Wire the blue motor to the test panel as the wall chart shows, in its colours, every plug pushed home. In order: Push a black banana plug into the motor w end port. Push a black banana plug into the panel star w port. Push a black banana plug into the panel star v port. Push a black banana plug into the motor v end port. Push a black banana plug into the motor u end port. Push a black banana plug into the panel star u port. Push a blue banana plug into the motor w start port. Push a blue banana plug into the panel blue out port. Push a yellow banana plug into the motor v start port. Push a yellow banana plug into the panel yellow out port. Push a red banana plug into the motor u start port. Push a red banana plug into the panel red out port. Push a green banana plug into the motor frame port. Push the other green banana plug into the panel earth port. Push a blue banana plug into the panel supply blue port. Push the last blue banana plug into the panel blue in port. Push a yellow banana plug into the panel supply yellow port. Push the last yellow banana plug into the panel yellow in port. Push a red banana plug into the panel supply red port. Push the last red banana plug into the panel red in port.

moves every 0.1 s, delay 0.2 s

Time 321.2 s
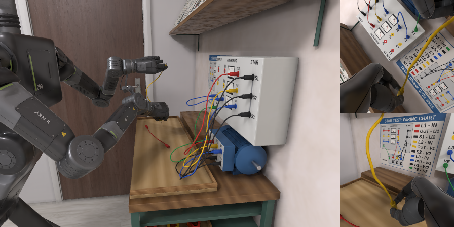C516 R487574483506577563587465535001t515535624i516557626m507545563r490542556l478542551e440569370 L492519500569497572428500569001t513466624i516443626m507456566r490458559l478460554e404559534

R499476473498501480500e499499475 L495505485495511506500
R500475474498501480500e498499477 L495506483496512506500
R501475475498501480500 L496508480496512506500
R502475476498501480500 L498508477496512505500
R503474476498501479500 L500509476496513506500
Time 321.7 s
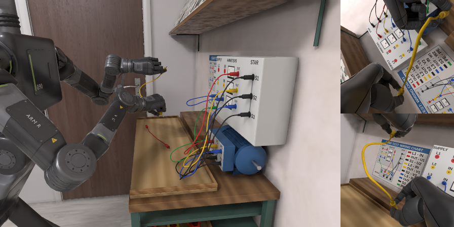C516 R488562470533573559570439536001t515535624i516557626m507545563r490542556l478542551e439569358 L491522493580509559440499580001t513466624i516443626m507456566r490458559l478460554e402557537

R504474476499502479500 L502508476496513506500
R506474477499502480500 L505507476496513506500
R507474479499503480500 L508507477496512506500
R508474480499504480500 L512506479497512506500
R509475481500505481500e493503492 L515505480497512506500
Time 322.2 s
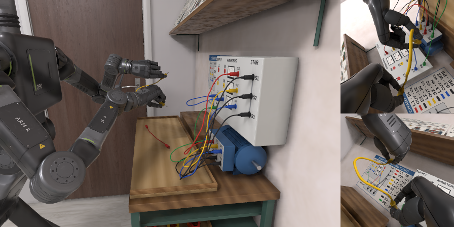C516 R492549458558558556546419537001t515535624i516557626m507545563r490542556l478542551e436569349 L493527481589521540459500591001t513466624i516443626m507456566r490458559l478460554e404555537

R511474481500506481500e494504495 L518503483496513507500
R512474482500507481500e493505499 L521502485496512507500
R514475484499509481500e493507505 L523502488496511508500t502491498
R516476486499510482500e494507510 L524500490496511508500t501492498
R518476487499511483500e496507514 L525500493496510509500t501491497
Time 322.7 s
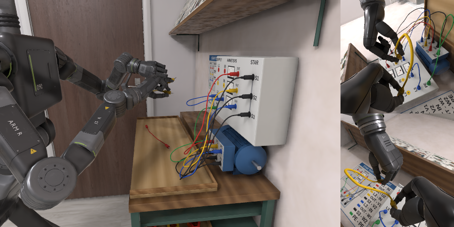C516 R498536449580536549520408534001t515535624i516557626m507545563r490542556l478542551e433571347 L502530472592533520478502598001t513466625i516443626m507456566r490458559l478460554e412550537

R520477488499512484500e498506517 L526499495496509509500t502489497i502510497m500500499r500500499l500499499
R521478490498514486500 L526499495495507511500t502491498i502509497
R524480491497515487500 L526497496494505511500t501492498i501508497
R526481492496516487500 L526497498494503512500m500500501l501500501
R527483494495516488500e515492518 L527497499493501512500i501507498r500500501l501501501
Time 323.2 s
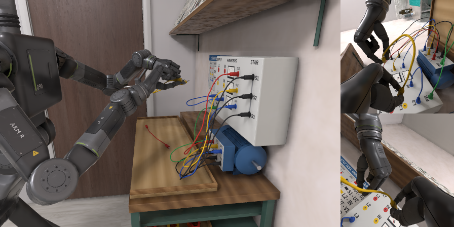C516 R509524443595513530502406535001t515535624i516557626m507545563r490542556l478542551e433573356 L515531468587550503492508599001t513466625i516444626m507456565r490458558l478459553e422542534

R529485496495516488500e522484513 L527497499493500512500
R530487498494515488500e523482513 L526498499493499511500
R530490499493515488500e519484515 L523498500492500510500
R528492500493514488500e518485516 L520498501492501509500
R524495501493513488500e517484514 L517497502494501507500
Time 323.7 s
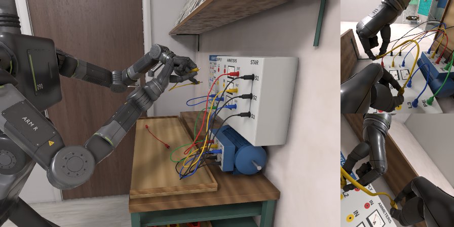C516 R524516440600493503493411544001t515535624i516557626m507545563r490542556l478542551e442567364 L529531468575566495491519598001t513466625i516443626m507456566r490458559l479460554e433537526

R521497501493511489500 L515497501496501505500
R519498500494509490500 L514497500
R517499500495506493500 L514499500
R513499500497503495500 L512499500
R508498500499502497500 L508499500
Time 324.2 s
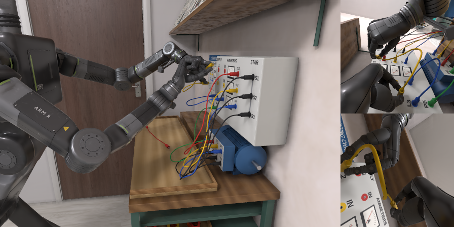C516 R536514441595474485486418556001t515535624i516557626m507545563r490542556l478542551e449559370 L537531469568572487491526596001t513466625i516443626m507456566r490458559l479460554e439533520

R504498499 L503498500
hold
hold
R498499499 L499499499
hold
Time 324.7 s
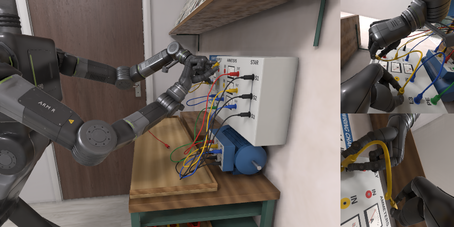C516 R540514441594470483485420558001t515535624i516557626m507545563r490542556l478542551e451557371 L540531469568572488490526596001t513466625i516443626m507456566r490458559l479460554e440532518

Lt503492498
hold
L500499499500499500500
L501499499500498500500
L502499498500496499500
L503499498500495499500
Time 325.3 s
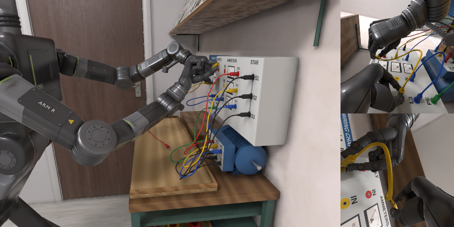C516 R540514441594470483485420558001t515535624i516557626m507545563r490542556l478542551e451557371 L541532469568572488490526596001t514466625i516443626m507456566r490458559l479460554e440532518

L504499499
L505499500500498499500
L506498500
L506499500
L505498500t501491498
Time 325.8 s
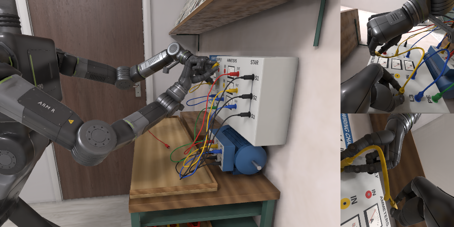C516 R540514441594470483485420558001t515535624i516557626m507545563r490542556l478542551e451557371 L543532470570571492485526595001t514466625i516443626m507456566r490458559l479460554e441532517

L504500500t500490497i501509497
Lt500489497i501510497m500500499r500499499l500499499
Lt500488496i502512496m500499498r500499498l500499498
Lt500487496i502513496m500499497
Lt500486495i502514495r500499498
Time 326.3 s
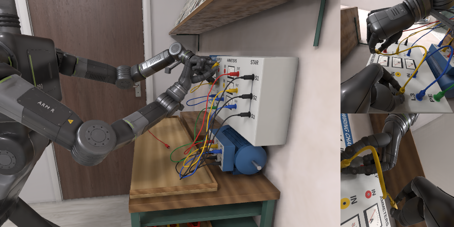C516 R540514441594470483485420558001t515535624i516557626m507545563r490542556l478542551e451557371 L545532470570571492485526595001t515466625i516443626m507456566r490458559l479459553e442531516

Ll500500499
Lt500493498i501507498
L499499499t501500500i500499500m500500501r500501501l500500501
L497500499500501500500t500501500l500500501
L494502500500504501500t500501500i500498500
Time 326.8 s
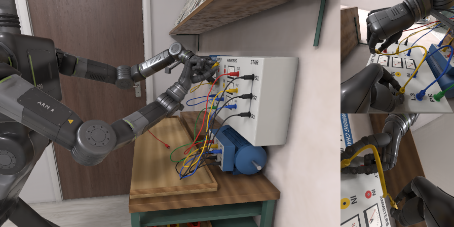C516 R540514441594470483485420558001t515535624i516557626m507545563r490542556l478542551e451557371 L545532470570571492485526595002t514466625i517443627m507455563r490457556l478459551e442531516

L493502500500504501500t500502500i500498500
Lt501502500i500498500
Lt501504500i499494499m500500502r500500502l500500501
Lt500501500i498496499m500501506r500500504l501502505
Lt500493499i500508499m500501509r500502508l501502507
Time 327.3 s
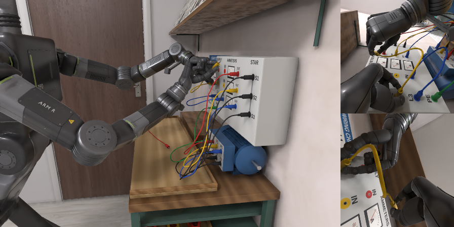C516 R540514441594470483485420558001t515535624i516557626m507545563r490542556l478542551e451557371 L544533470569572489488526596007t515469625i517439627m507455565r490458558l478459552e441532516

Lt500493500i500506500
Lt500494500i501507500
Lt500494498i501509497
Lt502479492i504523490m500500498r500500498l500500498
Lt504467483i507535480m500500497r500500497
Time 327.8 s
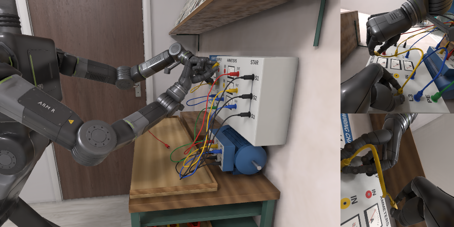C516 R540514441594470483485420558001t515535624i516557626m507545563r490542556l478542551e451557371 L543532470569572489488526596002t515466625i516441627m507456574r490460566l479461559e441532516

L500499499t505463480i508537478m500500497l501500497
L503498501t506462480i508537478m500500497r500500497
L506498503t506463481m500500497r500500497l501499498
L509498504m500500497l500500498
L511499506m500500497r500500497l500500498
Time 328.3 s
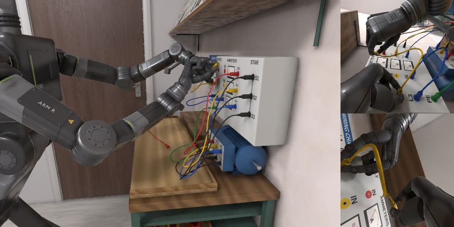C516 R539514441594470483485420558001t515535624i516557626m507545563r490542556l478542551e451557371 L544532470569572489488526596000t515464624i516443626m507456570r491460562l479461556e442531516

L513499507
L512499507t504464481m500500497r500499497l500499498
L510499506
L507500504i507538477m500500497r499499498l500499498
L501501500
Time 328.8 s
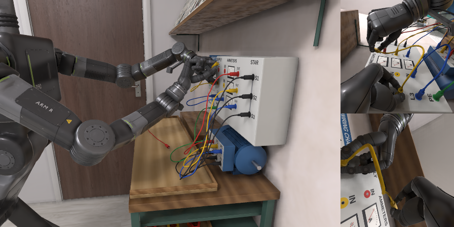C516 R539513440594470483484420558001t515535624i516557626m507545563r490542556l478542551e451557371 L546532470568572488489526596000t518463624i517443626m507456565r491460558l479460553e444529513

L499501499
Lm500499499r500498499l500499499
hold
hold
R497499498498500503500 L501499500t503472487i505530485
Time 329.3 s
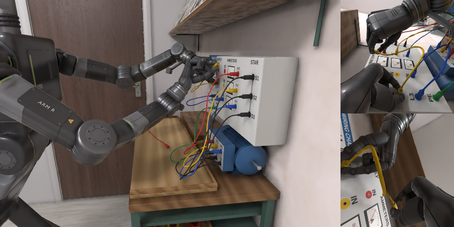C516 R540514441594470484485420558001t515535624i516557626m507545563r490542556l478542551e451557371 L546532470569572489488526596000t517464624i517443626m507455563r490458556l478458551e443530515

R496499498496499506500 L500499500t501490497i501511497
R493498498493499511500 L499498501t500501500i500499500r500501500
R489497498492500514500e490512492 L497496501t500501500i500499500
R484498499491501516500e492509492 L493492501t500502499i500499499
R482498500491502517500e497503492 L487487502i500499499
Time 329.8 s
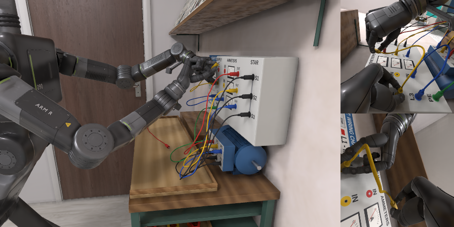C516 R538514441597479486493423563001t515535624i516557626m507545563r490542556l478542551e448561368 L545532470569572489488526596002t516465624i516441626m507455562r490458556l478458551e442531515

R482500501491502518500e502497492 L481487502t500505500i500496499m500500502r500500502l500501501e492499515
R482503502491501519500e508491492 L477490501501499499500t499505501i499495500m500502504r500501504l501502503
R484506503492498519500e511486490 L474495502502496498500m500502508r500501507l501502506
R486509504493496519500 L471500504503492496500m500501504l500500504
R489510504493493518500 L470507507504488494500t499500500m500500502r500500504l500501502
